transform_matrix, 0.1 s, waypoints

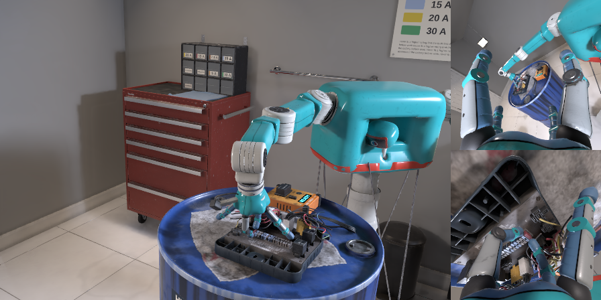R 467 -623 912, -22 17 -96, -72 64 27, 17, tips 0 -15 123, 94 0 111, 0 15 123, -96 0 109. L 424 37 1200, -38 -92 -10, -92 38 4, 126, tips 0 73 123, 73 0 123, 0 -73 123, -73 0 123. Camera 1312 -923 1397, -92 24 -30, 24 97 4
right matrix: -0.657 -0.722 -0.215 0.467 -0.754 0.635 0.170 -0.623 0.014 0.274 -0.962 0.912; gripper: 0.017; thumb: 0.000 -0.015 0.123; index: 0.094 0.000 0.111; middle: 0.000 0.015 0.123; ring: -0.096 0.000 0.109
left matrix: 0.000 -0.924 -0.383 0.424 -0.111 0.380 -0.918 0.037 0.994 0.043 -0.102 1.200; gripper: 0.126; thumb: 0.000 0.073 0.123; index: 0.073 0.000 0.123; middle: 0.000 -0.073 0.123; ring: -0.073 0.000 0.123

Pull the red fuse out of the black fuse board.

right matrix: -0.655 -0.726 -0.209 0.468 -0.755 0.637 0.156 -0.623 0.020 0.260 -0.965 0.912; gripper: 0.020; index: 0.096 0.000 0.109; middle: 0.000 0.019 0.124; ring: -0.097 0.000 0.108
left matrix: -0.001 -0.924 -0.382 0.425 -0.111 0.380 -0.918 0.036 0.994 0.042 -0.103 1.200
